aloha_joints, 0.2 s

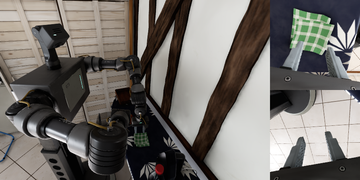R joints 98 26 -117 125 -68 5 115, 363 -199 1061, -21 -4 -98, 93 -33 -19, 40. L joints 98 -4 -127 87 -53 10 -77, 506 20 1020, 0 0 -100, -98 -18 0, 45. Torso joints 918. Base. Camera 504 -624 1760, -5 85 -53, 100 6 1
[1.716, -0.076, -2.220, 1.522, -0.918, 0.173, -1.351, 0.41, 1.704, 0.456, -2.039, 2.189, -1.183, 0.086, 2.009, 0.36, 0.918, 0.000, 0.000, 0.000]

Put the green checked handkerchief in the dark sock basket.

[1.659, -0.091, -2.249, 1.586, -0.905, 0.009, -1.327, 0.46, 1.703, 0.455, -2.039, 2.188, -1.183, 0.084, 2.009, 0.36, 0.918, 0.000, 0.000, 0.000]
